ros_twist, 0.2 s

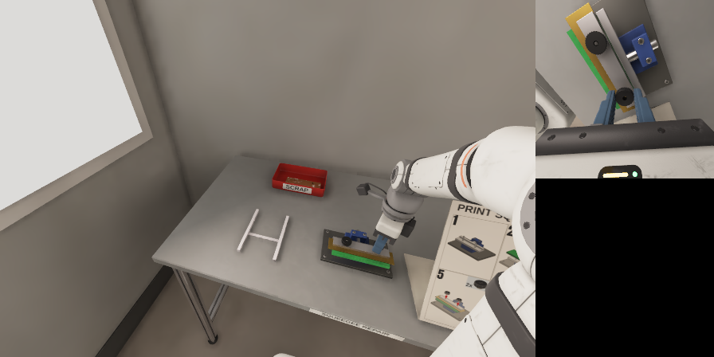R 424 -43 98, -1 1 -100, 90 -43 -1, 27. Camera 8 170 590, 78 18 -60, 23 -97 0

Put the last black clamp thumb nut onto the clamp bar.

twist: {linear: {x: 0.002, y: 0.000, z: -0.019}, angular: {x: 0.00, y: 0.00, z: 0.00}}
gripper: {position: 0.020}
